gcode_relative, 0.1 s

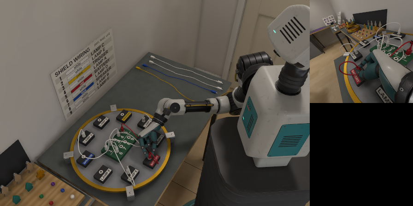R 375 -143 83, -7 77 -63, 100 9 0, 0, tips 16 36 125, 16 56 126, 7 45 62, -10 43 55, -22 42 51. Base. Camera 394 565 1142, -4 -69 -72, -100 6 0

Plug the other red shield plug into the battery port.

G91 G1 X0.4 Y-0.9 Z-0.4
